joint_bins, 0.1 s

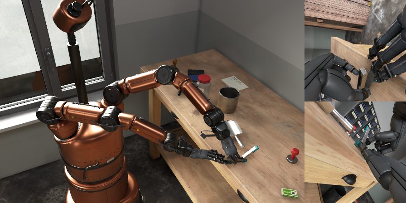R joints -50 96 -14 31 -8 0 13, 544 441 837, 31 41 -86, 60 61 51, 22, tips 47 87 63, 23 120 81, 4 124 90, -15 121 82. L joints 39 41 19 68 -40 23 -34, 614 514 907, 11 46 -88, -97 26 1, 19, tips 13 -17 104, 13 -62 105, 5 -36 62, -8 -34 55. Torso joints 17. Camera 1251 -197 1922, -71 34 -61, 43 90 0

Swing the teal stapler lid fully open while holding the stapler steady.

128 128 128 127 128 128 128 65 128 128 128 128 128 128 128 129 127 128 128 128 129 129 130 127 129 129 126 43 128 126 128 128 130 128 128 128 128 128 128 128 128
